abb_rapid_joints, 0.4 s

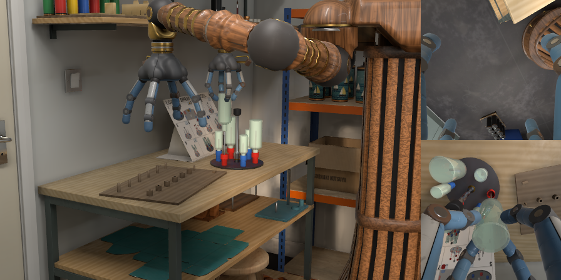R joints 73 99 -79 124 104 -94 24, 535 -352 1115, 0 0 -100, 89 46 0, 50, tips 0 -35 178, 35 0 178, 0 35 178, -35 0 178. L joints 84 96 -74 123 104 -99 130, 503 446 1136, 0 0 -100, 0 -100 0, 195, tips 0 110 179, 110 0 179, 0 -110 179, -110 0 179. Torso joints 304. Base. Camera -25 1847 1357, 27 -95 -18, -96 -27 0
T_ROB_R: MoveAbsJ [73.3,99.3,-79.0,123.8,103.8,-93.7,24.2], vmax, fine, tool0;
T_ROB_R: g_MoveTo 50.0;
T_ROB_R: Set_thumb [0.0,-34.7,177.9];
T_ROB_R: Set_index [34.8,-0.4,177.8];
T_ROB_R: Set_middle [0.3,34.9,177.7];
T_ROB_R: Set_ring [-34.7,0.3,178.3];
T_ROB_L: MoveAbsJ [84.3,96.3,-74.4,122.7,103.8,-99.5,130.4], vmax, fine, tool0;
T_ROB_L: g_MoveTo 195.4;
T_ROB_L: Set_thumb [0.0,109.7,178.8];
T_ROB_L: Set_index [109.8,0.0,178.8];
T_ROB_L: Set_middle [0.0,-109.7,178.9];
T_ROB_L: Set_ring [-109.8,0.0,178.8];
Set_torso [304.4];
Set_base [0.0,0.0,0.0];

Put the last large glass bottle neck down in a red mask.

T_ROB_R: MoveAbsJ [73.3,96.9,-82.0,125.0,100.2,-92.4,24.8], vmax, fine, tool0;
T_ROB_R: g_MoveTo 35.3;
T_ROB_R: Set_thumb [0.0,-26.7,173.9];
T_ROB_R: Set_index [22.1,-0.2,172.1];
T_ROB_R: Set_middle [0.3,22.4,171.9];
T_ROB_R: Set_ring [-21.0,0.4,172.3];
